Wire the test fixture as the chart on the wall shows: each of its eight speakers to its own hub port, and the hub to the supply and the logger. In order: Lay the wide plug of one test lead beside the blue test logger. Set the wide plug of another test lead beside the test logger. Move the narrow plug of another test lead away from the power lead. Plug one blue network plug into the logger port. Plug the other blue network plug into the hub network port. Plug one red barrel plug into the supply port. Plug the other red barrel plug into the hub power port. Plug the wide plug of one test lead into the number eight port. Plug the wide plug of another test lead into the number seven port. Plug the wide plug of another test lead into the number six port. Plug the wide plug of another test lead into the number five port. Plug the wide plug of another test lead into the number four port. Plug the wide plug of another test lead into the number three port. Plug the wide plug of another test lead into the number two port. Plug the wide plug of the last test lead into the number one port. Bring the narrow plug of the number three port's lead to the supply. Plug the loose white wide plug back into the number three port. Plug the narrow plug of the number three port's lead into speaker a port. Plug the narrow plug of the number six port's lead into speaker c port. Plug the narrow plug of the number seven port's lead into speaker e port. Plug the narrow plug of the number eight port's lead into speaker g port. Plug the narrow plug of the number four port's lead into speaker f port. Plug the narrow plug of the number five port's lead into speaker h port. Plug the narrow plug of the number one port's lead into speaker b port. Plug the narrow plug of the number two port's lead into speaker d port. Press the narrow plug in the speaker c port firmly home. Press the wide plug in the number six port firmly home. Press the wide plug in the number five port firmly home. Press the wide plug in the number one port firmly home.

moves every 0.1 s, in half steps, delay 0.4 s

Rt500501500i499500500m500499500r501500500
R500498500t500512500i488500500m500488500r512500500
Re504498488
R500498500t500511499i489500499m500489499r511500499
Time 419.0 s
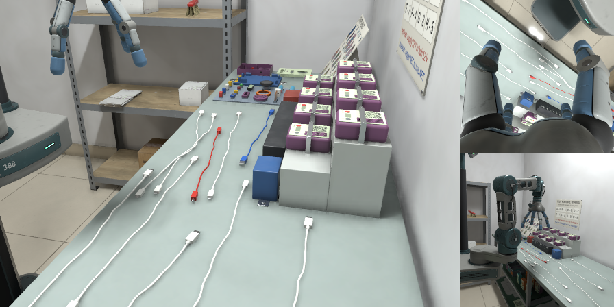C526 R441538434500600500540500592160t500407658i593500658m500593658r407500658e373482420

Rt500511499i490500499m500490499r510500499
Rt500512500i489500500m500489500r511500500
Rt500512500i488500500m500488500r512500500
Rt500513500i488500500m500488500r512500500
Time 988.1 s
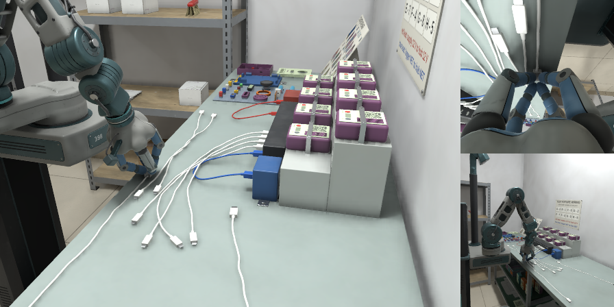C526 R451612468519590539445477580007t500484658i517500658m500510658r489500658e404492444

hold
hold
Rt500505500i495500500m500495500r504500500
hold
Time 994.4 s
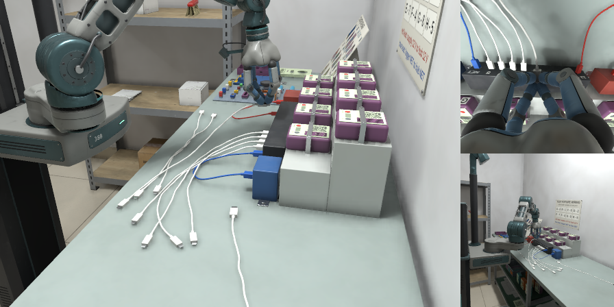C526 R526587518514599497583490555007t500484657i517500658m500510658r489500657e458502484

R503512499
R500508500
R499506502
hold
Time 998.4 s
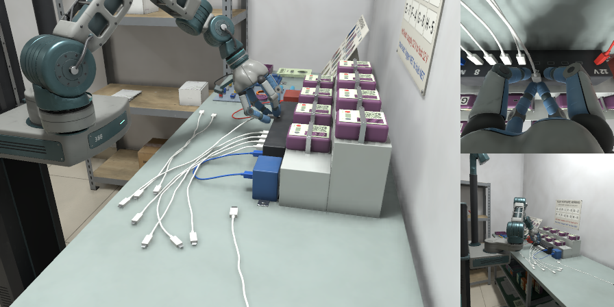C526 R531596516557581486573458555019t500471658i530500658m500510658r490500657e448504490

Ri494500500r505500498
Rt500504498i495500498m500491495r509500495
Rt500508498i492500496m500487493r513500493
R498502499t500508497i491500495m500486492r514500492
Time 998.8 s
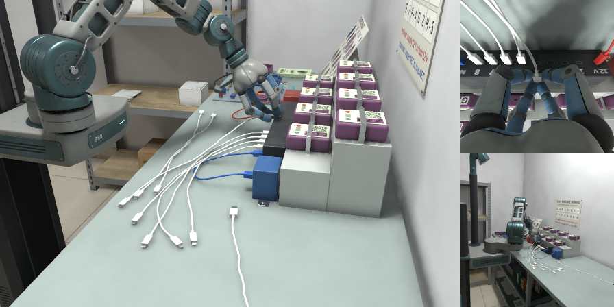C526 R531596516557581486573458555015t500477658i525500658m500511659r489500659e448504490

R496500500t500507498i490500495m500485492r515500492
R490496502t500507497i489500494m500484491r516500491
R485494503t500508497i488500494m500483490r517500490
R479492505i487500494m500482490r518500490
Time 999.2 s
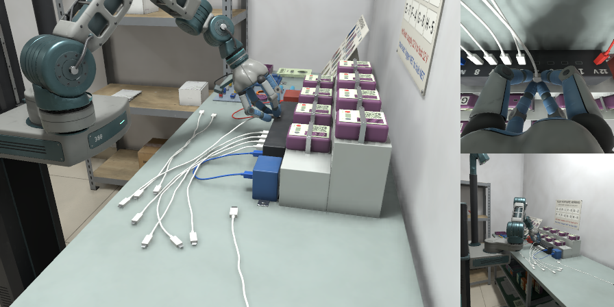C526 R531596516557581486573458555014t500477657i521500657m500510659r490500659e448504490

R479492505t500510496i487500494m500481489r519500489
R482494504i485501493m500480488r520500488
R485498503t500511495i484501492m500479487r521500487
Ri483501491m500478486r523500486
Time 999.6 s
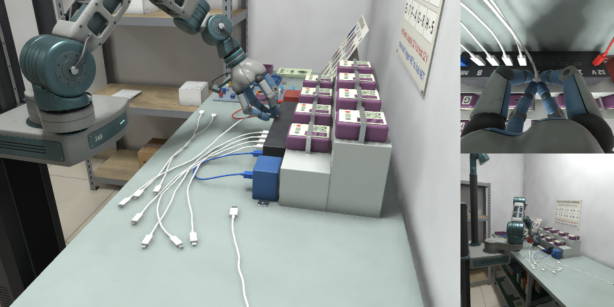C526 R528595516557581486573458555012t500478657i520500656m500509658r491500658e445503490

R497500501t500512494i482501490m500477485r524500485
Rt500513494i481501490m500476485
Ri480501489m500475483r526500483
hold
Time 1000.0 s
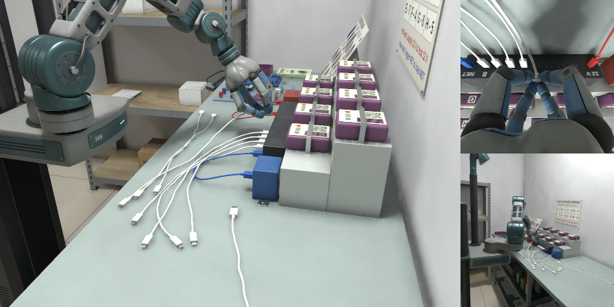C526 R525594517557581486573458555011t500479657i520500656m500509658r491500658e444502490

Rm500505500r495500500
hold
Rm500512504r488500504
Rm500513505r487500505
Rm500513504r487500504
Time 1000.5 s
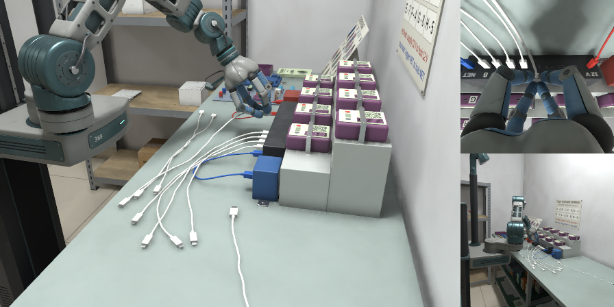C526 R524594517557581486573458555010t500479656i520500656m500509658r491500658e444502490

Rm500514504r486500504
Rm500514503r486500503
Rm500514503r486500503
Rm500514502r486500502
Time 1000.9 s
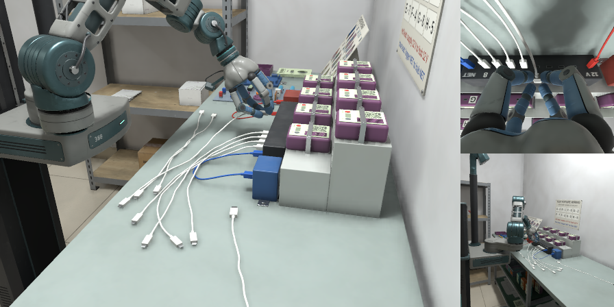C526 R524594517557581486573458555023t500479656i520500656m500522662r478500662e444502490

Rm500514501r486500501
Rm500514501r486500501
hold
hold
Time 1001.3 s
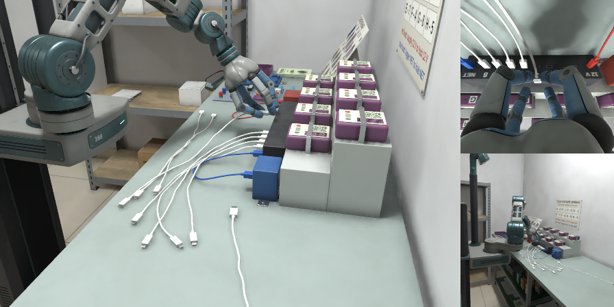C526 R524594517557581486573458555040t500479656i520500656m500538666r462500666e444502490

R490500502
R480502503
R470512507500502496500
R464524509497504492500
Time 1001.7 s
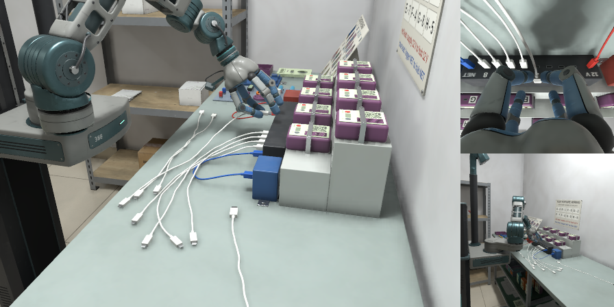C526 R524594517557581486573458555054t500479656i520500656m500552667r447500667e444502490

R466538510497506489500
R471546508496506487500
R479540505496504487500
R487526503497504492500e502514530
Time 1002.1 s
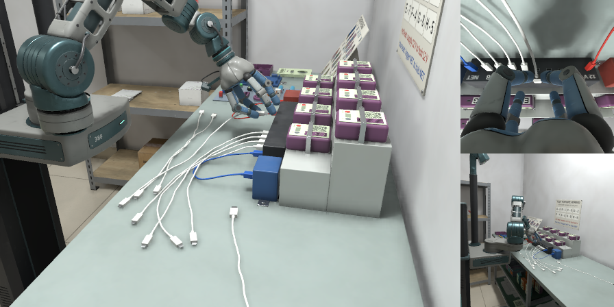C526 R521595518558580486573458554055t500479656i520500656m500553667r446500667e442501490

R495512502500502496500
hold
hold
hold
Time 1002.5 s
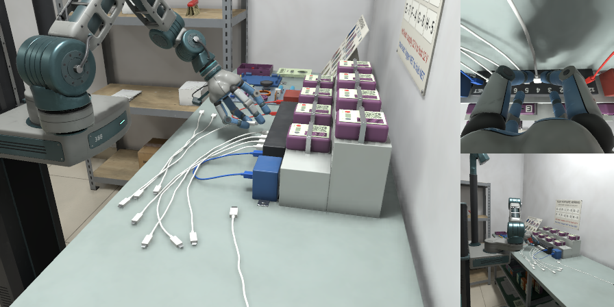C526 R515604519564574481570453553055t500479656i520500656m500553667r446500667e439506498

Rm500505498r495500498
hold
Rm500505498r495500498
Rm500505498r493500498
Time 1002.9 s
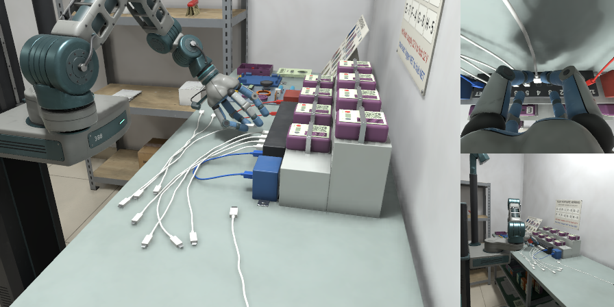C526 R514605520565573481570451552055t500479656i520500656m500553667r446500667e440507500

Rm500505498r492500498
Rm500505498r491500498
Rm500506498r490500498
hold
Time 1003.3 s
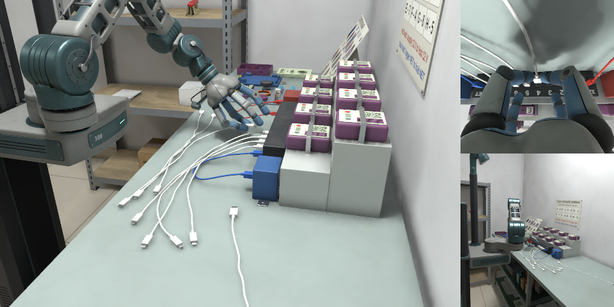C526 R514605520565573481570451552061t500479656i520500656m500559665r440500665e440507500

hold
Rm500509498r490500497
Rm500509498r490500497
Rm500509497r490500497
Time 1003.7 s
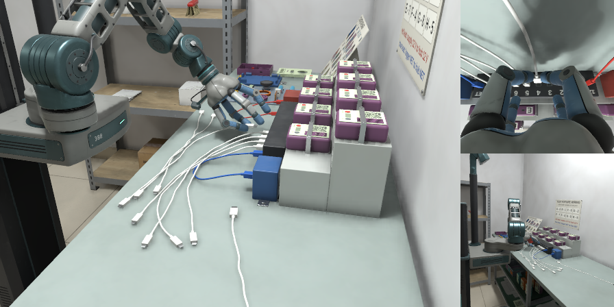C526 R514605520565573481570451552067t500479656i520500656m500566662r429500663e440506500

Rm500509497r491500497
Rm500509497
Rm500506498
hold
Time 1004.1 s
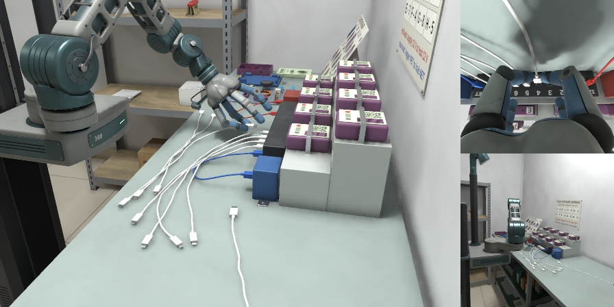C526 R514605520565573481570451552076t500479656i520500656m500574660r419500660e440506500

hold
hold
R507502499498504499500
R515504497498508499500
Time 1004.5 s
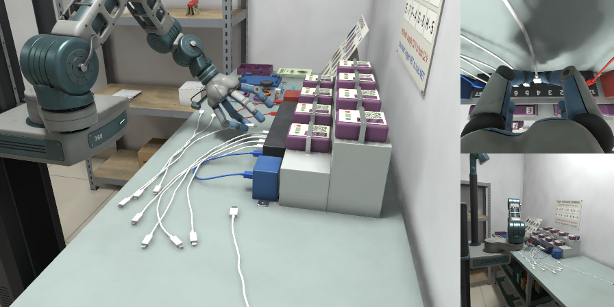C526 R514605520565573481570451552084t500479656i520500656m500583657r413500658e440506500

R527504496498514499500
R535504493498520499500
R537504494498518499500
R532504494498514499500
R520500497498508499500
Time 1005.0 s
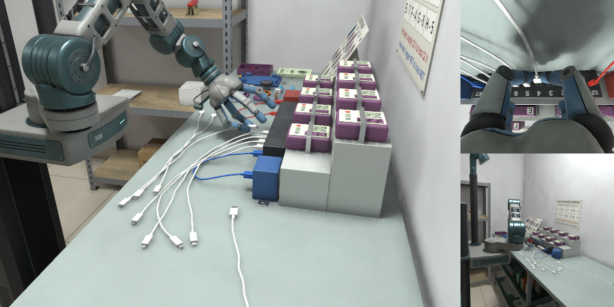C526 R517606519564573476573451549085t500479656i520500656m500583657r413500658e442509502

R510500498
hold
hold
R500500500
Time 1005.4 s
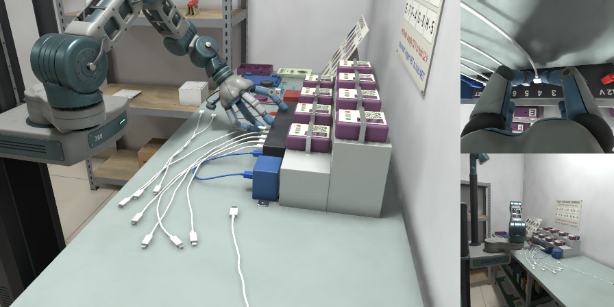C526 R524607518562572468577452541085t500479656i520500656m500583657r413500658e448512506

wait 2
R503500499
R505498498
R509498500
R509498500
R507500499
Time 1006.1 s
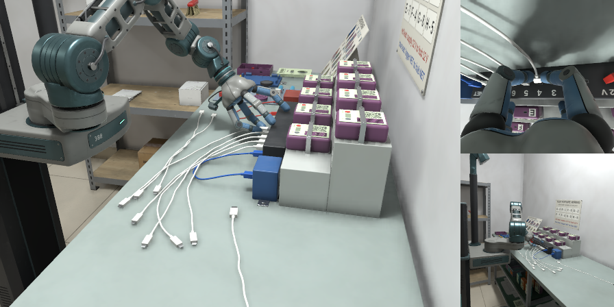C526 R524607518562572468577452541085t500479656i520500656m500583657r413500658e448513506

R505500498
hold
hold
R504500497
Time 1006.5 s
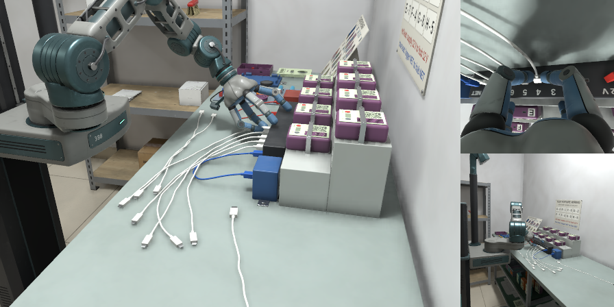C526 R526606517562572468577452541085t500479656i520500656m500583657r413500658e449513506

R506498496
R509498496
R512498495
R512498495
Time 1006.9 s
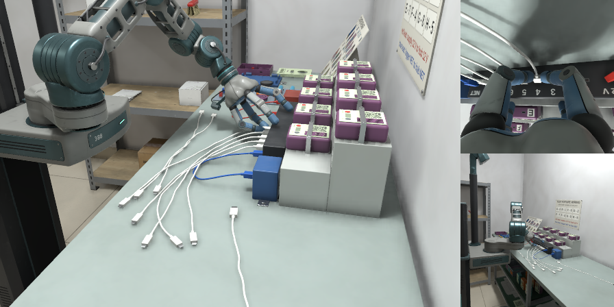C526 R526606517562572468577452541085t500479656i520500656m500583657r413500658e449513506

R512498495
hold
hold
hold
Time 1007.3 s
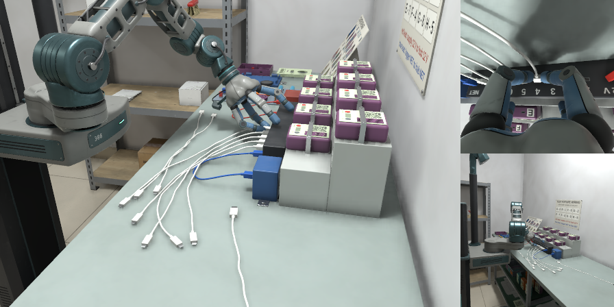C526 R527606517561572469577452541085t500479656i520500656m500583657r413500658e450513505

Rt500508497i488500494
R503500495
R502500496
R501500498
R501500498
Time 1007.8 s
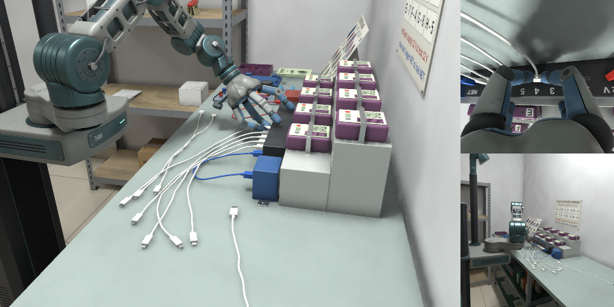C526 R528606517562572469577452542084t500479656i520500656m500583657r413500658e450513505

hold
hold
Rt500494502i503500500
Rt500492502
Rt500492502i503500500
